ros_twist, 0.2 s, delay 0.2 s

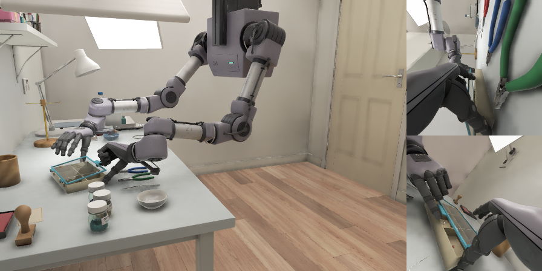R 700 17 794, 37 47 -80, 45 66 60, 96, tips 14 -12 123, 26 105 124, 5 106 125, -16 106 122, -40 102 103. L 640 124 771, 79 -22 -57, 6 96 -29, 74, tips 15 16 122, 26 -104 125, 5 -43 75, -11 -40 66, -27 -38 60. Base. Camera 803 1111 1108, -48 -85 -23, -87 49 0

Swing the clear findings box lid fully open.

right_twist: {linear: {x: 0.000, y: 0.000, z: 0.000}, angular: {x: 0.00, y: 0.00, z: 0.00}}
right_gripper: {position: 0.086}
right_thumb: {thumb_x: 0.000, thumb_y: 0.000, thumb_z: 0.000}
right_index: {index_x: 0.000, index_y: 0.000, index_z: 0.000}
right_middle: {middle_x: 0.000, middle_y: 0.000, middle_z: 0.000}
right_ring: {ring_x: 0.000, ring_y: 0.000, ring_z: 0.000}
right_little: {little_x: 0.000, little_y: 0.000, little_z: 0.000}
left_twist: {linear: {x: 0.000, y: 0.000, z: 0.000}, angular: {x: 0.00, y: 0.00, z: 0.00}}
left_gripper: {position: 0.060}
left_thumb: {thumb_x: 0.000, thumb_y: 0.000, thumb_z: 0.000}
left_index: {index_x: 0.000, index_y: 0.000, index_z: 0.000}
left_middle: {middle_x: 0.000, middle_y: 0.000, middle_z: 0.000}
left_ring: {ring_x: 0.000, ring_y: 0.000, ring_z: 0.000}
left_little: {little_x: 0.000, little_y: 0.000, little_z: 0.000}
cmd_vel: {linear: {x: 0.000, y: 0.000}, angular: {z: 0.00}}
